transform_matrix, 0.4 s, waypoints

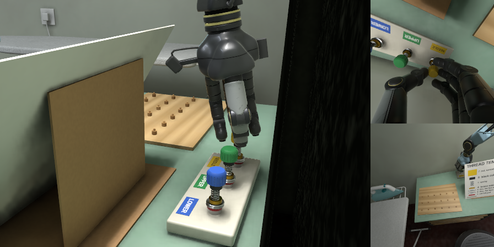R 802 35 853, 20 4 -98, -23 97 0, 21, tips 0 -20 175, 30 10 174, 0 24 178, -30 10 174. Camera 843 -566 1077, -21 92 -34, 97 23 2
matrix: -0.953 -0.229 0.198 0.802 -0.225 0.973 0.044 0.035 -0.203 -0.003 -0.979 0.853; gripper: 0.021; thumb: 0.000 -0.020 0.175; index: 0.030 0.010 0.174; middle: 0.000 0.024 0.178; ring: -0.030 0.010 0.174

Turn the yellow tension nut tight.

matrix: -0.976 -0.071 0.204 0.801 -0.070 0.997 0.009 0.036 -0.204 -0.006 -0.979 0.855; gripper: 0.006; thumb: 0.000 -0.003 0.167; middle: 0.000 0.006 0.172
